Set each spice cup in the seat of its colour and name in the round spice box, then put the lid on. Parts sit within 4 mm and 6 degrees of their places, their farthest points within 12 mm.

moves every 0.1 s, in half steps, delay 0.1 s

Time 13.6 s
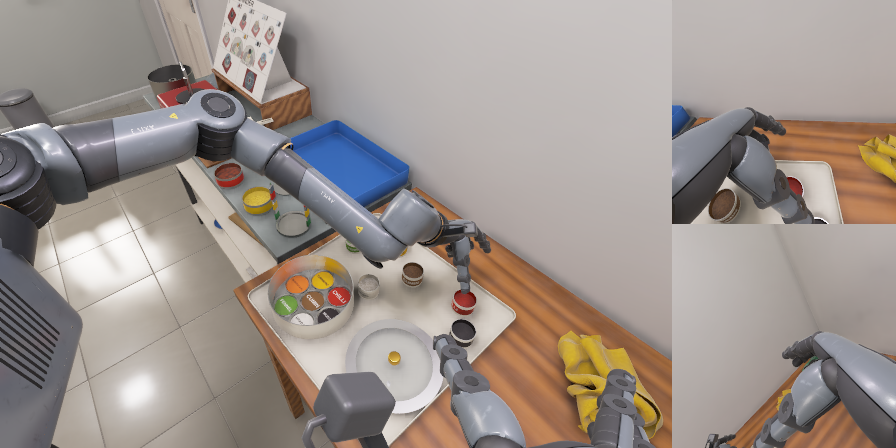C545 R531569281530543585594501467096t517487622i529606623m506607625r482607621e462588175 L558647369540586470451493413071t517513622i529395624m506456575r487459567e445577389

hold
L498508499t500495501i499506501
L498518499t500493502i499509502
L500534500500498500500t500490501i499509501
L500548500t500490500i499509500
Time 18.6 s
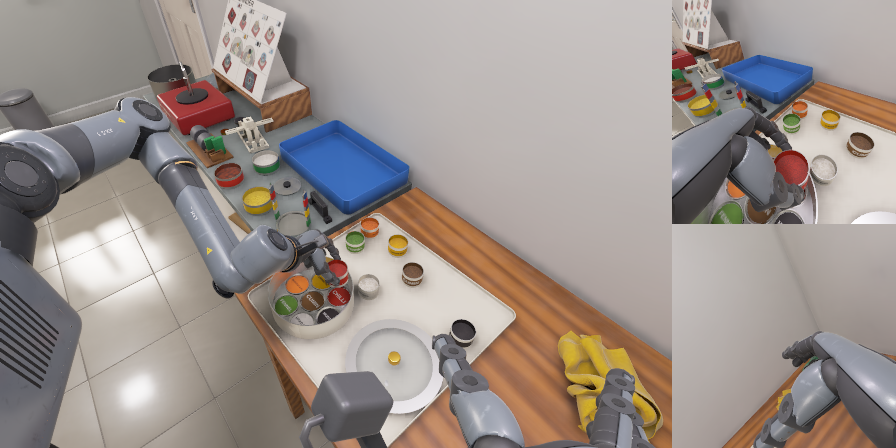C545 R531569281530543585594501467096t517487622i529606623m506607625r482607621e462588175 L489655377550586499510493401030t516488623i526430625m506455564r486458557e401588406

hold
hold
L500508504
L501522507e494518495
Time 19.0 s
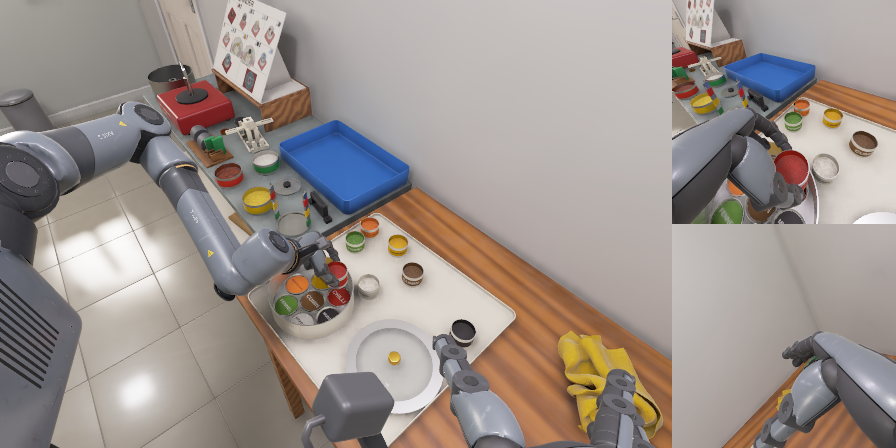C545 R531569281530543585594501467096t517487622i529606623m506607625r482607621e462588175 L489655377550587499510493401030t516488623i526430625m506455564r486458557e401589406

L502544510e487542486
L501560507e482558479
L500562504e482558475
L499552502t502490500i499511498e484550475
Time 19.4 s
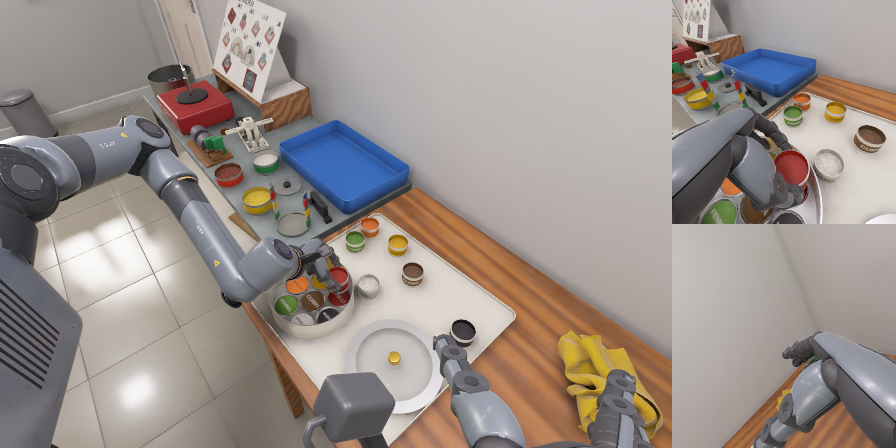C545 R531569281530543585594501467096t517487622i529606623m506607625r482607621e462588175 L489666378549587498510493401030t516488623i526430625m506455564r486458557e398599402

L498538499t501497500i500504499e487536482
L498524499t500501500i500499500e491524486
L499510497t500501500i500498500e494518490
Lt500501500i500498500e494514490
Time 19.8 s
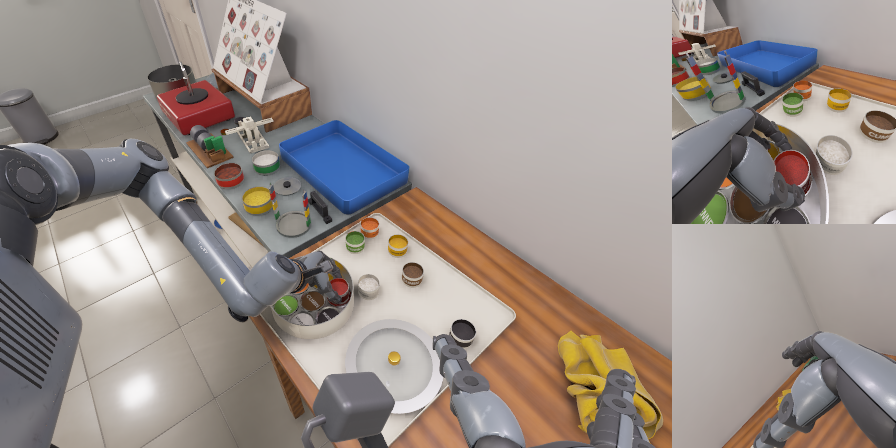C545 R531569281530543585594501467096t517487622i529606623m506607625r482607621e462588175 L489673378549587499510493401032t516490624i526428625m506455564r486458557e396605399

L499500497t500502500i500498500
Lt500505500i500493500m500500502r500501501
Lt501503500i501491500m500501505r500501505
Lt501499500m500500506r500502506
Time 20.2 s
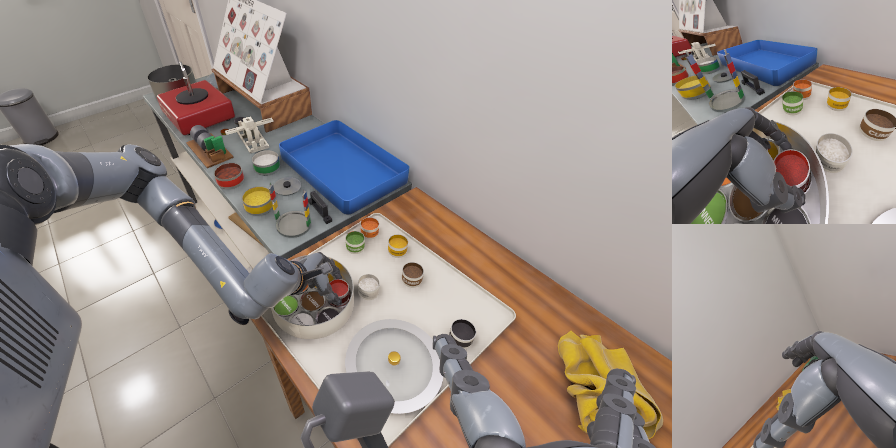C545 R531569281530543585594501467096t517487622i529606623m506607625r482607621e462588175 L489673378550587499510493401036t516492624i526425625m506455564r487458557e395606399

Lt500496500m500500506r500501506
L500490500m500500505r500501505
L500478500t500498500m500501504e492506498
L500460500r500500502e481514492
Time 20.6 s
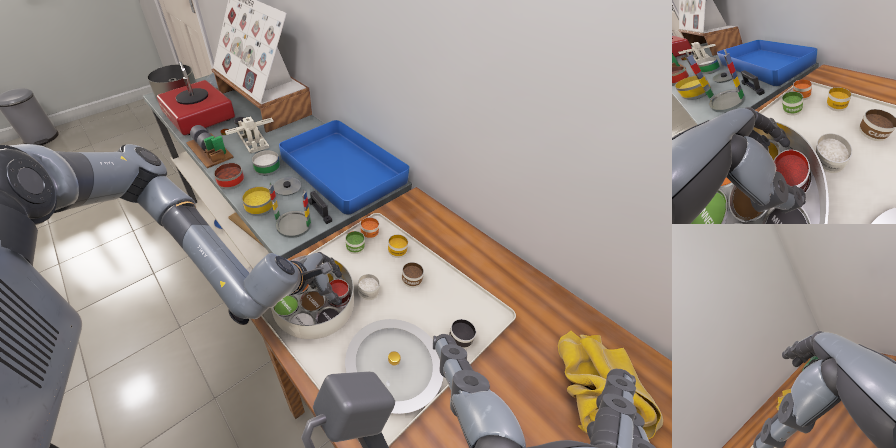C545 R531569281530543585594501467096t517487622i529606623m506607625r482607621e462588175 L489672378550587499510493401037t517491624i527418625m506456573r487460565e394606399

L502448501t500501500i500498500m500500502e478514491
L510452503500508500500e484498501
L520466506501518498500t500503500i500497500
L543478513501526498500t500502500
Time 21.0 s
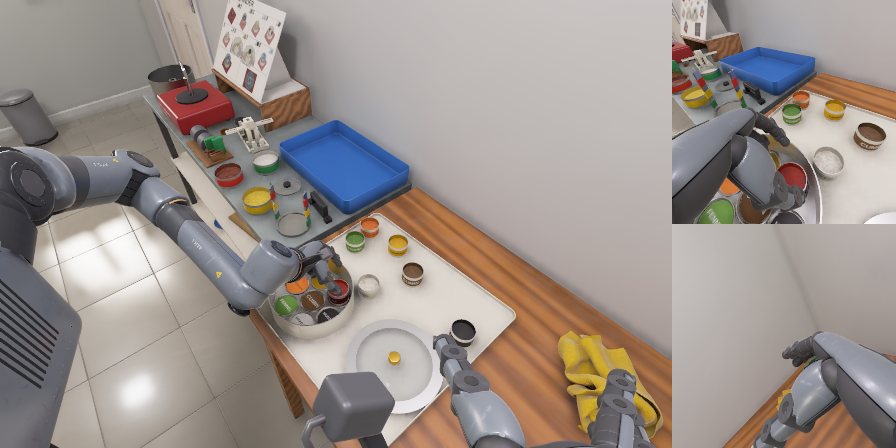C545 R531569281530543585594501467096t517487622i529606623m506607625r482607621e462588175 L490662378550587496506492400038t517491624i527416625m506456575r487460566e391606399

L568488520500528500500
L591498525500528500500e547490505
L601506526500526500500e556494500
L603510527500528500500e559496495
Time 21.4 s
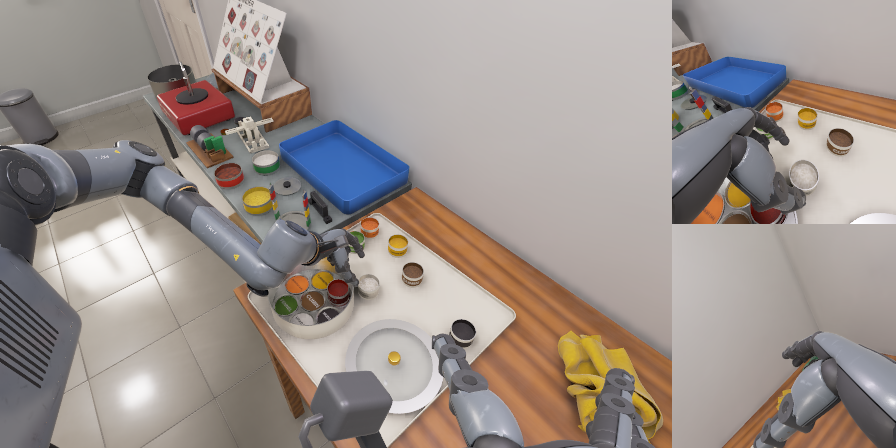C545 R531569281530543585594501467096t517487622i529606623m506607625r482607621e462588175 L506661382548587487486493401041t516493624i527415625m506456575r487460566e400604400

L601510526500530500500e558496492
L589510524500528500500e553496490
L573508520500524500500e549496489
L550506513498516499500
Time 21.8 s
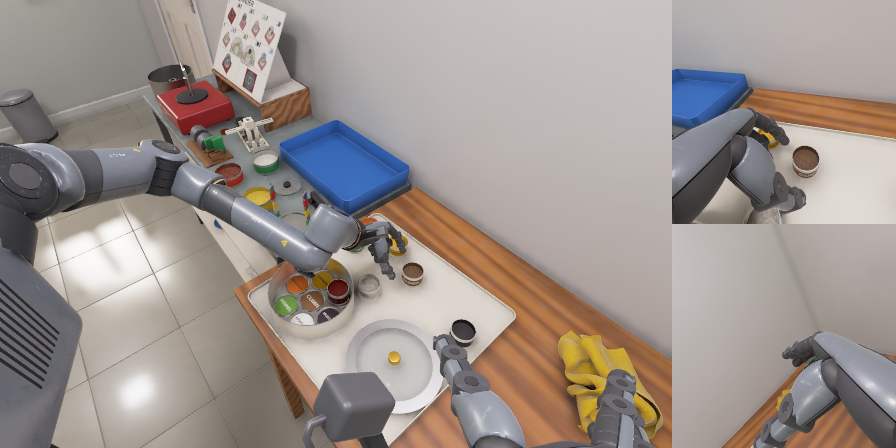C545 R531569281530543585594501467096t517487622i529606623m506607625r482607621e462588175 L526663388544587477466493406041t516493624i527415625m506456575r487460566e412603398

L532504508499510497500
L514502503
hold
hold
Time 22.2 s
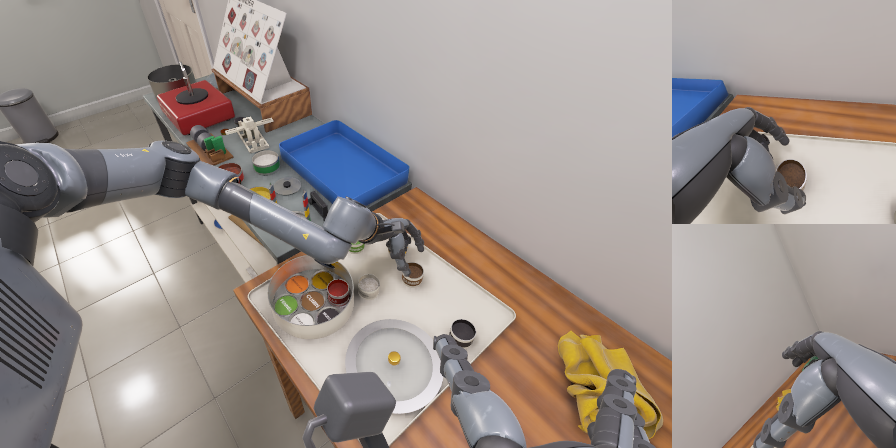C545 R531569281530543585594501467096t517487622i529606623m506607625r482607621e462588175 L532663389543587474459493409041t516493624i527415625m506456575r487460566e414603397

hold
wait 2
L500510500
L498520499
L498536499
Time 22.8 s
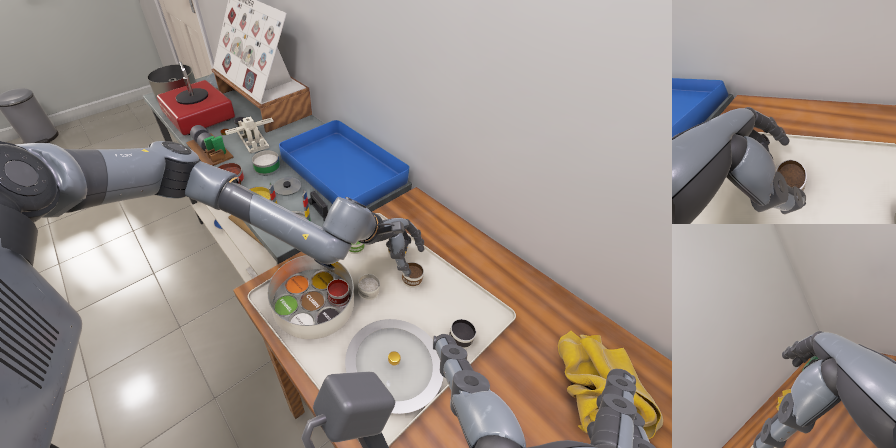C545 R531569281530543585594501467096t517487622i529606623m506607625r482607621e462588175 L532665389543587474460493409041t516493624i527415625m506456575r487460566e414604396

L499546497t501498500i500503500
L498540499t500496500i499505500
L498528499t500496500
L500514500502500501500t500497500i500505500
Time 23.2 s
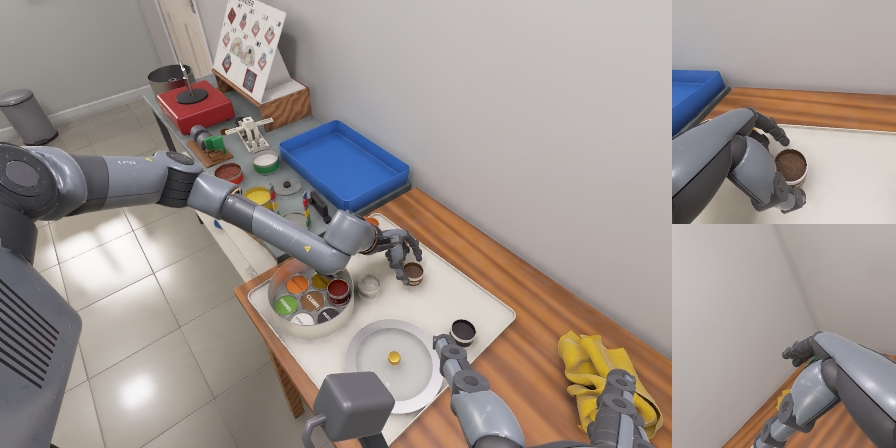C545 R531569281530543585594501467096t517487622i529606623m506607625r482607621e462588175 L532673389543586474460493409036t517490624i527418625m506456575r487460566e415608393

L498504499t500497500i499505500
L500498500i500505500
Lt500497500i500505500
Lt500497500i500505500
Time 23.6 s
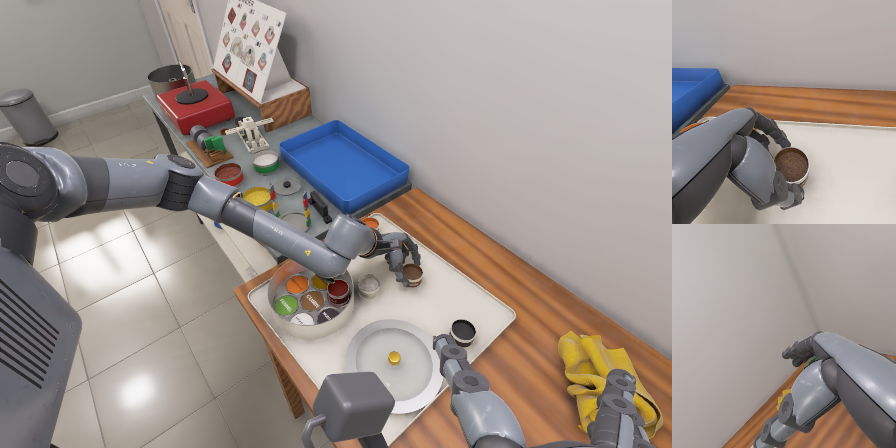C545 R531569281530543585594501467096t517487622i529606623m506607625r482607621e462588175 L532674389542587475459493409030t517487624i526424625m506456575r487460566e415608393

Lt500501500i500501500
Lt501495500i500505499m500500499
Lt501489499i499509498m500500497r500500497
L500498500t501486498i499512497
L500490500m500500497r500500497
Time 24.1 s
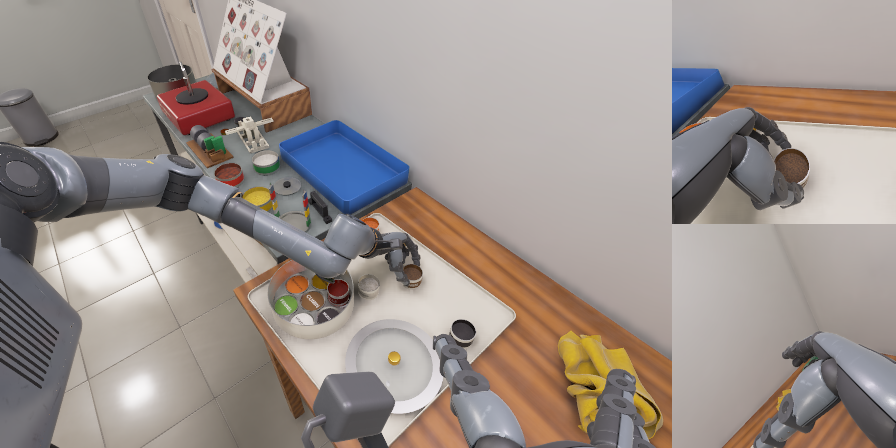C545 R531569281530543585594501467096t517487622i529606623m506607625r482607621e462588175 L532674389542587475460493409028t517486624i526426625m506456573r487460565e415608393

L500480500t502486498i499514497m500500497r500500497
L494462499500502500500m500500497r500500497e492476519
L486448497500506500500m500500497r500500497e485466528
L470442493500508500500m500500497r500500497
